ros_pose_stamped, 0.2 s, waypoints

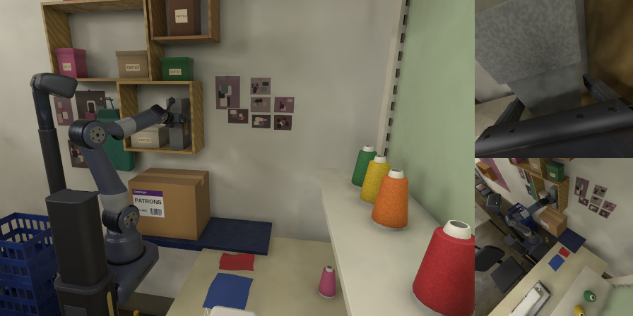R 514 -71 612, 97 1 -26, 1 -100 0, 106. Camera -844 -664 807, 95 19 -26, 20 -98 0
pose: {position: {x: 0.5140, y: -0.0706, z: 0.6121}, orientation: {x: -0.793, y: -0.003, z: -0.609, w: 0.003}}
gripper: {position: 0.1060}

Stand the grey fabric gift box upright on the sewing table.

pose: {position: {x: 0.5237, y: -0.0713, z: 0.6098}, orientation: {x: -0.793, y: -0.003, z: -0.609, w: 0.003}}
gripper: {position: 0.1020}
